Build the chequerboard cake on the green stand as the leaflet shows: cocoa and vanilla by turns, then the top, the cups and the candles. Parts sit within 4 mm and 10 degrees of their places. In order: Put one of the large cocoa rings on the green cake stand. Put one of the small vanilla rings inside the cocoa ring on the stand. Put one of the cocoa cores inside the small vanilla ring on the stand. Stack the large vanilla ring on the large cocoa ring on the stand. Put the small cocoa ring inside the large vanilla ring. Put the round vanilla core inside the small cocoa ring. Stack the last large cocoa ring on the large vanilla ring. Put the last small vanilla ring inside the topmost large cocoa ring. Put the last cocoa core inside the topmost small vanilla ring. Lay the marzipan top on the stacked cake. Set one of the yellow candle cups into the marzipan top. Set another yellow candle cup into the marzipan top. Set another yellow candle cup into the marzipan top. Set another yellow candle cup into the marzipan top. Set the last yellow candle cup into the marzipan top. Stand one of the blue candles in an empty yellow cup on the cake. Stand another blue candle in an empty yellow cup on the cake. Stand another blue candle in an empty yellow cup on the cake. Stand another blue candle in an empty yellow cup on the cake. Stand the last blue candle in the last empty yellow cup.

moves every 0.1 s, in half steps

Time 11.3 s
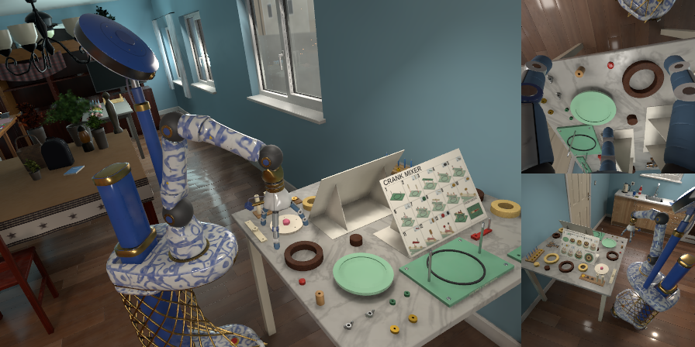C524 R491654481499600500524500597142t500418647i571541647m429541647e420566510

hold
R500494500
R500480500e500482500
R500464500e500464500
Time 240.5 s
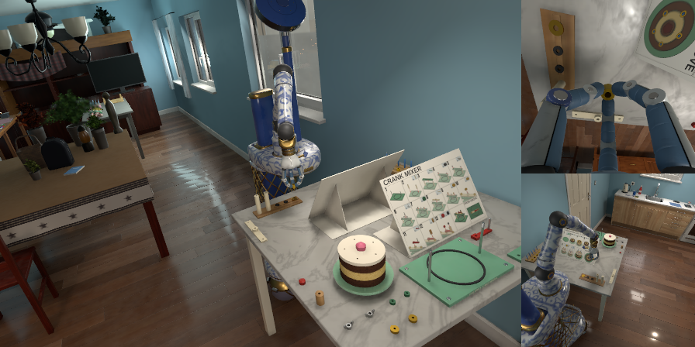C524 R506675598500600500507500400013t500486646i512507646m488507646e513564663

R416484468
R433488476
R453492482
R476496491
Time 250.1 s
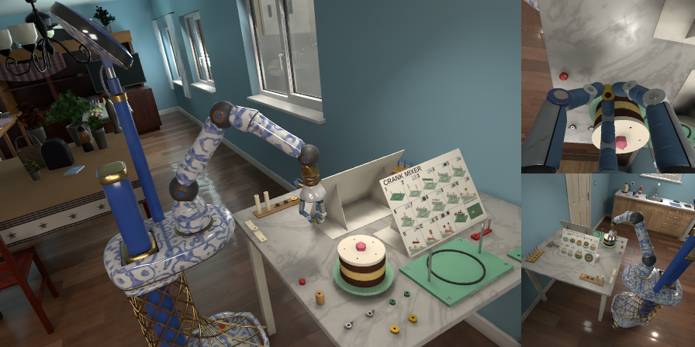C524 R522672515500600500600500505013t500486646i512507646m487507646e455571540

R548500417
R550496415
R548494415500498500500
R544498420
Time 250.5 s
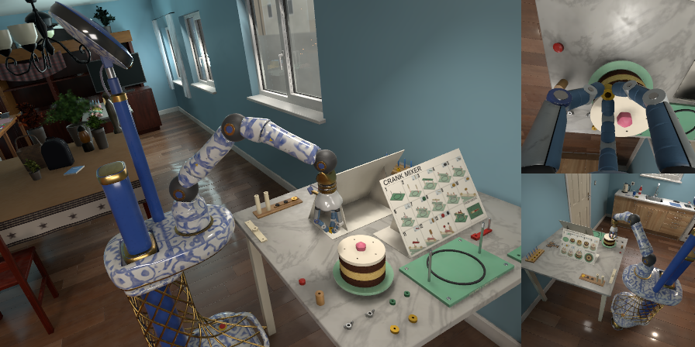C524 R533671497499600501600501505013t500486646i512507646m487507646e465582530

R538504432
R526514455
R513524477498500498500
R506516492
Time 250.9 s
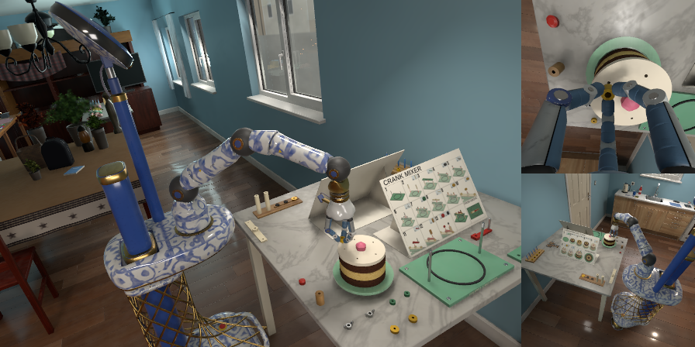C524 R539674486499600500600501506013t500486646i512507646m487507646e470592523

R502504498
hold
hold
R500500500
R502502498
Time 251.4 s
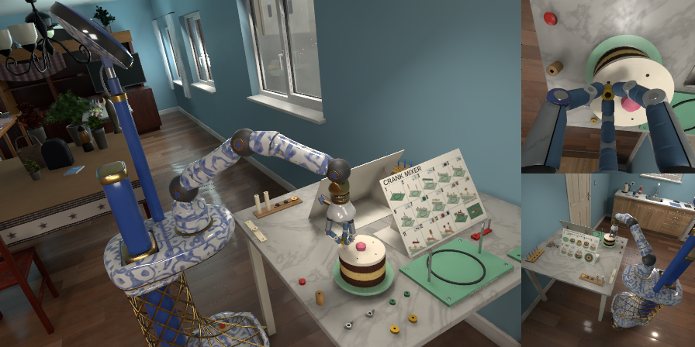C524 R540675486500600500600500506013t500486646i512507646m487507646e470592523

R502506498
R502508498
R502510500
R500510500
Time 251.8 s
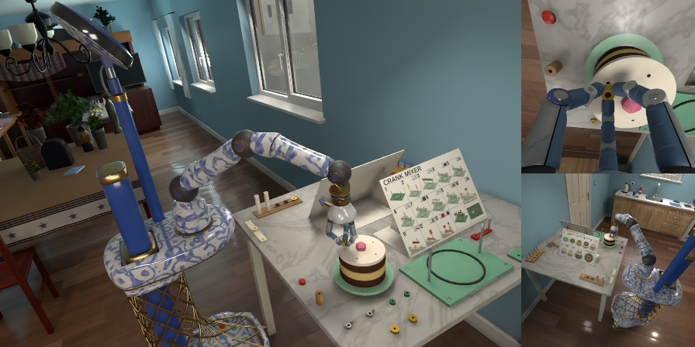C524 R540676486500600500600500506013t500486646i512507646m487507646e471593522

R500508500
R500508500
R500510500
R500510500
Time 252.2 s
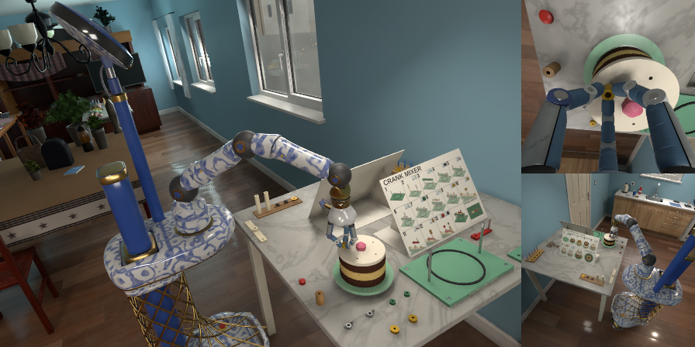C524 R540679486500600500600500506013t500486646i512507646m487507646e471594522

R500508500
R500508500
R500508500
R500506500
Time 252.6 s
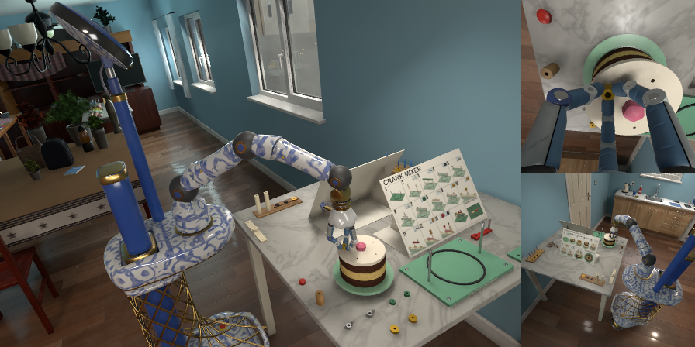C524 R540680486500600500600500506013t500486646i512507646m487507646e472594522

R502502500
hold
hold
hold
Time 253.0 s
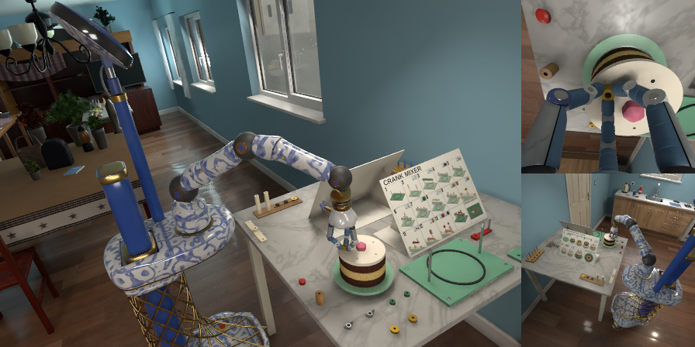C524 R541681486500600500600500506014t500485646i513507646m487508646e472595522

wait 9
Rt500506497i495495497m505497498
Rt500501499i499499499m501499499
R500498500t500499500i501500500m499500500
Rt500499500i501501500m499501500
Rt500498500i502501500m498501500
R500496500t500498500i502501500m498501500
R500482500t500493500i506503500m494503500
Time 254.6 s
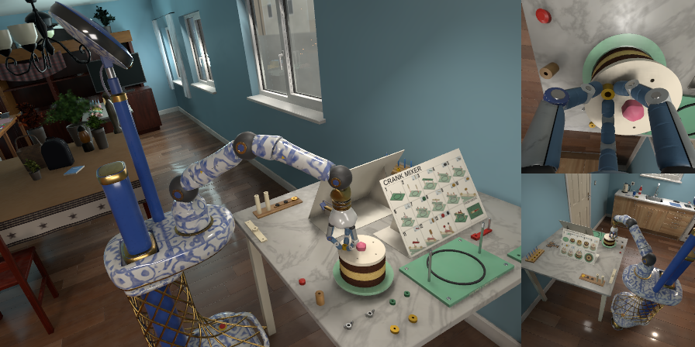C524 R541680486500600500600500506019t500483646i515509646m485509646e472595522

R498468502i506503500
R491458515t500495500
R482452529m498502500
R469464552t500499500
